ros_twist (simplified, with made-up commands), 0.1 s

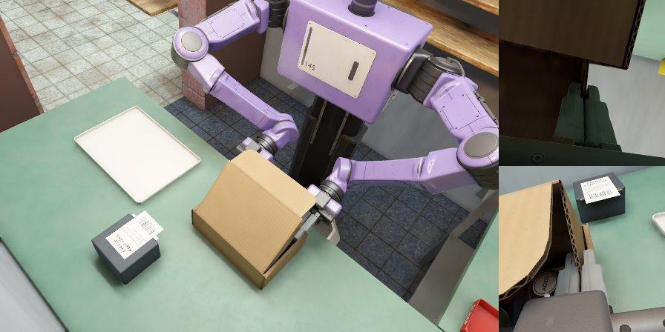R 474 -50 119, 95 -11 -29, -13 -99 -4, 6. L 492 176 122, 95 -6 -30, 5 100 -4, 6. Base. Camera 943 289 886, -54 -33 -77, -62 78 10

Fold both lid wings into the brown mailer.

right_twist: {linear: {x: 0.000, y: 0.000, z: 0.000}, angular: {x: 0.00, y: 0.00, z: 0.00}}
right_gripper: {position: 0.004}
left_twist: {linear: {x: 0.000, y: 0.000, z: 0.000}, angular: {x: 0.00, y: 0.00, z: 0.00}}
left_gripper: {position: 0.004}
cmd_vel: {linear: {x: 0.000, y: 0.000}, angular: {z: 0.00}}
